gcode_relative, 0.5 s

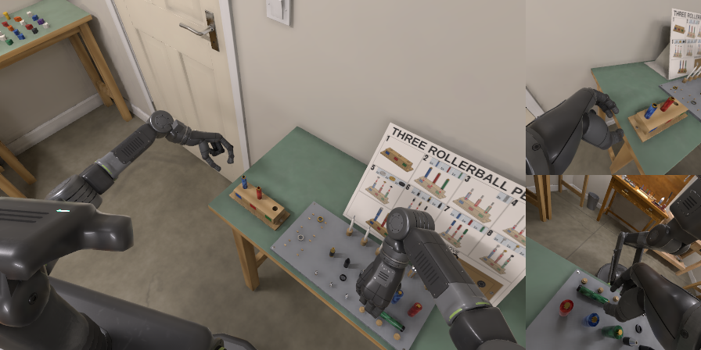R 312 -413 46, -5 -11 -99, -91 42 0, 12, tips 15 28 125, 15 66 126, 6 44 74, -10 40 66, -21 39 60. L 614 88 59, -37 -56 -74, -84 54 1, 30, tips 15 -25 124, 23 -69 125, 6 -69 125, -10 -40 66, -21 -39 60. Base. Camera 17 -259 868, 57 21 -79, 29 -96 -5

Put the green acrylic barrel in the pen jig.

T1 G91 G1 X-0.1 Y-0.3 Z-8.4 A0.0 B0.0 C0.0 S12.9
T2 G91 G1 X0.0 Y0.0 Z0.0 A0.0 B0.0 C0.0 S30.2
